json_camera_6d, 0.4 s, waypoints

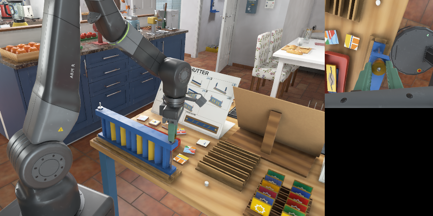R 35 92 815, -2 89 45, -28 43 -86, 25. Base. Camera 1429, 3 -89 -45
{"arm": {"position": [0.035, 0.092, 0.815], "rotation": [0.961, 0.145, -0.236, -0.276, 0.429, -0.860], "gripper": 0.025}, "base": [0.000, 0.000, 0.000]}

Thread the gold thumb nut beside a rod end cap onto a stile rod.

{"arm": {"position": [0.035, 0.093, 0.816], "rotation": [0.317, 0.434, -0.844, -0.948, 0.123, -0.293], "gripper": 0.000}, "base": [0.000, 0.000, 0.000]}
